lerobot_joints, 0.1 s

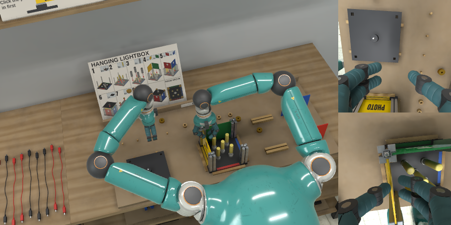R joints 145 31 -89 92 -63 85 0, 416 78 152, 0 -6 -100, -4 -100 6, 11, tips 0 -14 145, 12 13 147, -12 14 146. L joints 136 93 -84 109 -67 100 48, 455 304 207, 0 0 -100, 100 1 0, 40, tips 0 29 146, 12 -28 146, -12 -28 147. Torso joints 362. Base. Camera -558 350 1549, 63 -8 -77, -22 -97 -8
{"right_j1.pos": 144.8, "right_j2.pos": 31.4, "right_j3.pos": -88.8, "right_j4.pos": 92.0, "right_j5.pos": -62.6, "right_j6.pos": 85.1, "right_j7.pos": 0.3, "right_grip.pos": 8, "right_thumb_x.pos": 0.0, "right_thumb_y.pos": -14.3, "right_thumb_z.pos": 145.3, "right_index_x.pos": 11.5, "right_index_y.pos": 13.2, "right_index_z.pos": 146.9, "right_middle_x.pos": -11.5, "right_middle_y.pos": 13.6, "right_middle_z.pos": 146.4, "left_j1.pos": 135.5, "left_j2.pos": 92.6, "left_j3.pos": -83.9, "left_j4.pos": 109.2, "left_j5.pos": -66.5, "left_j6.pos": 99.6, "left_j7.pos": 47.9, "left_grip.pos": 31, "left_thumb_x.pos": 0.0, "left_thumb_y.pos": 29.1, "left_thumb_z.pos": 145.6, "left_index_x.pos": 11.5, "left_index_y.pos": -27.5, "left_index_z.pos": 146.4, "left_middle_x.pos": -11.5, "left_middle_y.pos": -27.6, "left_middle_z.pos": 146.8, "t1.pos": 361.5, "forward.pos": 0.0, "left.pos": 0.0, "turn_left.pos": 0.0}

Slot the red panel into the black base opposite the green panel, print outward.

{"right_j1.pos": 146.7, "right_j2.pos": 40.3, "right_j3.pos": -90.4, "right_j4.pos": 101.0, "right_j5.pos": -60.7, "right_j6.pos": 83.7, "right_j7.pos": 8.3, "right_grip.pos": 20, "right_thumb_x.pos": 0.0, "right_thumb_y.pos": -21.2, "right_thumb_z.pos": 145.2, "right_index_x.pos": 11.5, "right_index_y.pos": 20.6, "right_index_z.pos": 146.9, "right_middle_x.pos": -11.5, "right_middle_y.pos": 20.4, "right_middle_z.pos": 146.3, "left_j1.pos": 135.6, "left_j2.pos": 92.6, "left_j3.pos": -83.9, "left_j4.pos": 109.2, "left_j5.pos": -66.5, "left_j6.pos": 99.6, "left_j7.pos": 47.9, "left_grip.pos": 32, "left_thumb_x.pos": 0.0, "left_thumb_y.pos": 29.5, "left_thumb_z.pos": 145.6, "left_index_x.pos": 11.5, "left_index_y.pos": -27.6, "left_index_z.pos": 146.3, "left_middle_x.pos": -11.5, "left_middle_y.pos": -27.7, "left_middle_z.pos": 146.7, "t1.pos": 361.3, "forward.pos": 0.0, "left.pos": 0.2, "turn_left.pos": 0.0}
